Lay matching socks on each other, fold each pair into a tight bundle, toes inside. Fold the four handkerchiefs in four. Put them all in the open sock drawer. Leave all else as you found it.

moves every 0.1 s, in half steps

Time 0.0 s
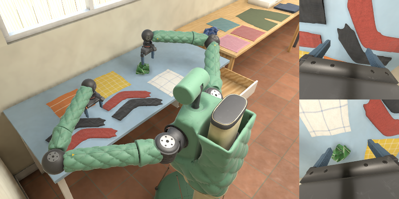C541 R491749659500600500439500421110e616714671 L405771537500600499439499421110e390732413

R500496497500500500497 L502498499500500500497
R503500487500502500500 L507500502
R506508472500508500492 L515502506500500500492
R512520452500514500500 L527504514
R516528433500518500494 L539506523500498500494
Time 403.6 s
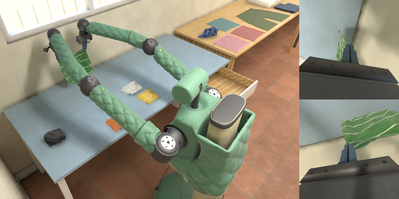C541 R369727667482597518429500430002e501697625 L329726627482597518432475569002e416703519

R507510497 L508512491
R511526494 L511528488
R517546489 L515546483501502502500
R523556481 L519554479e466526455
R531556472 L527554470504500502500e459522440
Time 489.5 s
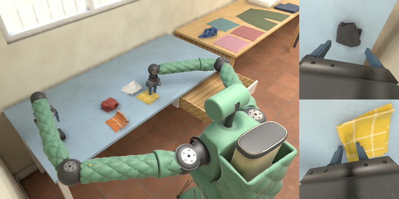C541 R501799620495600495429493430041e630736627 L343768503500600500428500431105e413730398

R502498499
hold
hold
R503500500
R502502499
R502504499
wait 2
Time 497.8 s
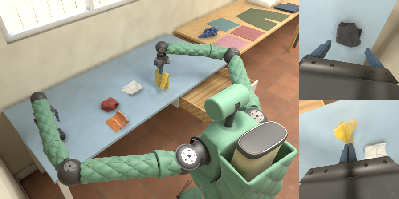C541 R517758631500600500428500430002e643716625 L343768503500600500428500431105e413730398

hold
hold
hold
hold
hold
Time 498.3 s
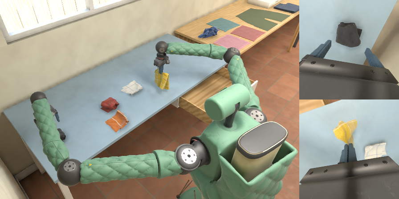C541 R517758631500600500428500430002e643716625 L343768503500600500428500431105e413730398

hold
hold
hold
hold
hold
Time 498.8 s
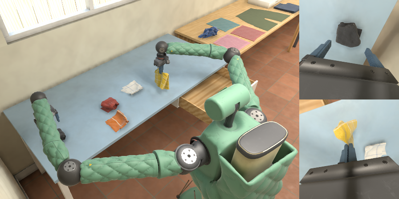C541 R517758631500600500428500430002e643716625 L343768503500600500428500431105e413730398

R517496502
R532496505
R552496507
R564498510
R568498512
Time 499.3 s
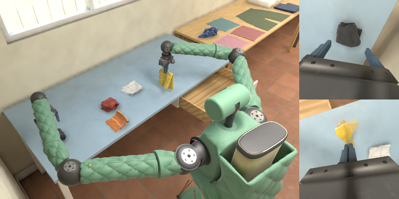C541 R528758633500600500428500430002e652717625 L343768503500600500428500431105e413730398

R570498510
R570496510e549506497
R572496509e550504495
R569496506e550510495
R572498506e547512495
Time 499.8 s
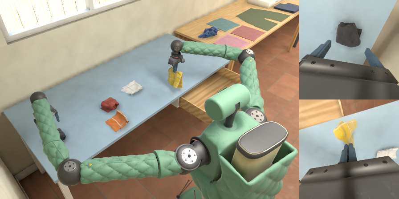C541 R545757635500600500428500430002e669718623 L343768503500600500428500430105e413730398

R571500505e551512493
R572498503e552512491
R572498496e551512490
R569496493e548512490
R571500489e551512487
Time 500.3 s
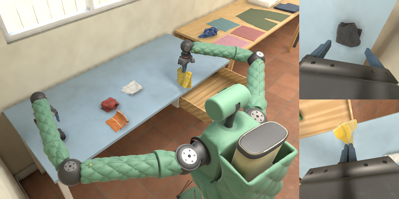C541 R561757635500600500428500430002e686721620 L343768503500600500428500431105e413730398

R570504485
R567508482
R565512481
R563518480
R562522478
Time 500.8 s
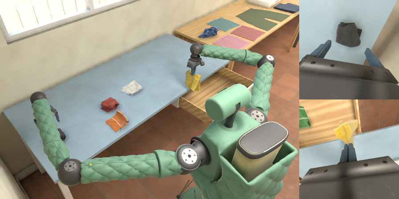C541 R578761630500600500428500430002e702725615 L343768503500600500428500431105e413730398

R561526477
R558532479e543518480
R547542482e536520484
R536550487e527522489
R521560491e510524497
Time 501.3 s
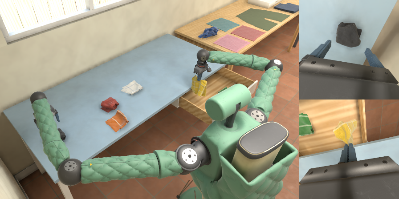C541 R591772625500600500428500430002e715730609 L343768503500600500428500430105e413730398

R510560497e501522502
R502538499
hold
hold
hold
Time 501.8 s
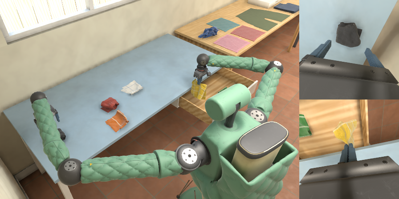C541 R591779625500600500428500430002e716733608 L343768503500600500428500431105e413730398

hold
R503526500
R503554500
R503568500
R503564500
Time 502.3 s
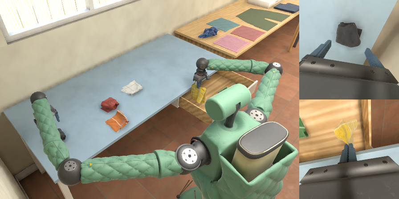C541 R591790625500600500428500430002e716737609 L343768503500600500428500431105e413730398

R506566501e494520505
R508566504e495518504
R518554513e506514498
R530546527498500501500
R540532537498500504500
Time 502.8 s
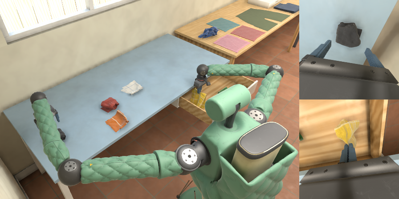C541 R594804628500600499428499430002e719741607 L343768503500600500428500431105e413730398

R542524543497502505500
R546522545495502507500
R541524544495502507500
R540526543493502511500
R538530544490502513500
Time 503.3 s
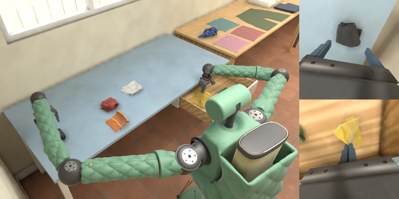C541 R605811640492600494428490432002e728745602 L343768503500600500428500431105e413730398

R540528543488502517500
R538530541487504518500
R537530540487504518500e518506488
R536532538485504520500
R536530538484504521500
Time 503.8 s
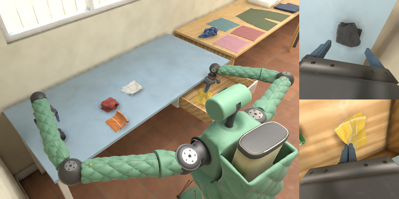C541 R615820651476595482429470436002e735748596 L343768503500600500428500431105e413730398

R536532538484504521500
R524520527488504514500
R513510513495502507500
R508504507498502504500
R507502505498500504500
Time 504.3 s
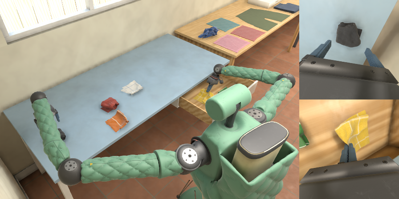C541 R619824656466591476431458441002e737750594 L343768503500600500428500431105e413730398

R508502507497500505500
R508504507495502504500
R508506507495502504500
R507504505498500504500e492518506 Le497500513
R507504505498500504500e496534501
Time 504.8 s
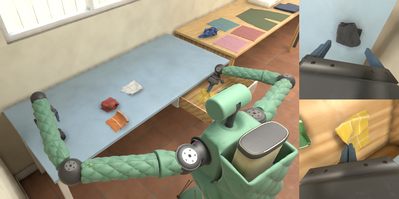C541 R621826658463589473432454442002e737751594 L343768503500600500428500431105e413730398

R509506505495502504500e494542502
R508506507495502504500e493542503
R505504506498500504500e494548499
R504500505498500504500e491546502
R507504505498500504500e493552498
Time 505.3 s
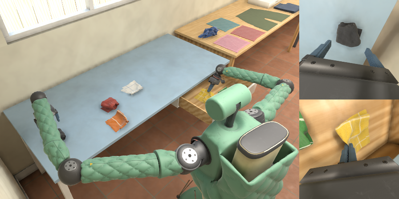C541 R622827660460587471433451444002e738761592 L343768503500600500428500431105e413730398

R509508505497500503500e492554499
R505502506497500503500e489554499
R504502505498500504500e486554501
R505504503498502504500e489556496
R509504505497502503500e488558494
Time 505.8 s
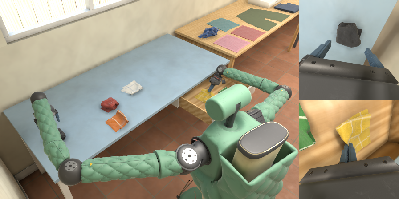C541 R623829661458585469434448446002e738773590 L343768503500600500428500431105e413730398

R508502507497502503500e483556498
R505502506498500504500e483558495
R505504503498500504500e482558497
R508504504497500503500e482558494
R512508508495502504500e470586491
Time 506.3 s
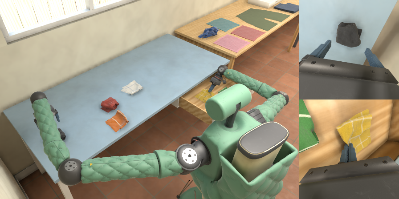C541 R625830663455583467435445447002e736785588 L343768503500600500428500431105e413730398

R514510514493502508500e449628482
R514514512493502508500e449620482
R509508505e467564494
Re484518503
hold
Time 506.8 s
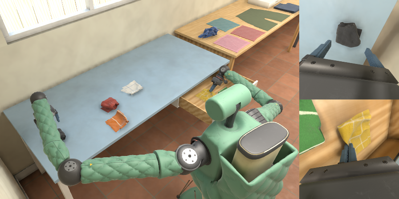C541 R628831665452581466437441450002e730804584 L343768503500600500428500431105e413730398

hold
hold
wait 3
R499504496499500498516
R495498494504502492500
R494490492509506485500
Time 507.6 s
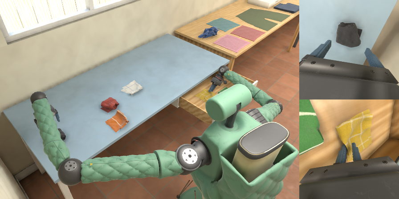C541 R627832665455583467434444449018e729804584 L343768503500600500428500430105e413730399

R496482495
R500480497502502493500
R510474502499500486500
R519460511499502473500
R519442511503510469500
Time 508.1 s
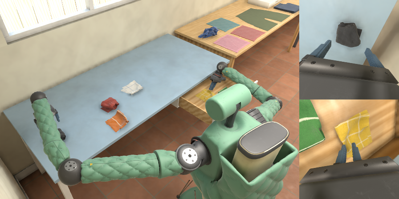C541 R628825666468590470425456451018e729798588 L343767503500600500428500430105e413730398

R514430504510518471500
R508418491514522473500e509440521
R500416477516522475500e509436521
R490420472517526473500e499448521
R482436471516528475500e492460522
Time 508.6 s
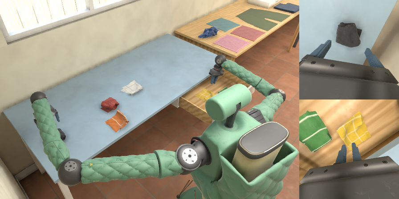C541 R628805662487598487408483464018e731783592 L343767503500600500428500430105e413730398

R480454472515528477500e485472523
R481466474513526482500e485478520
R488484482508516491500
R497492493503508497500
R503500497
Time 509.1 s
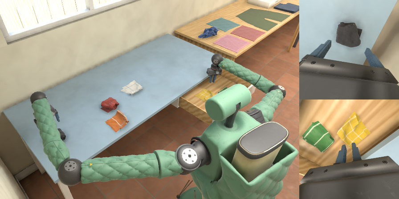C541 R624799658496600496402496479018e730777595 L343768503500600500428500431105e413730398

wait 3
R502500499
hold
R502500499
hold
hold
Re491498508
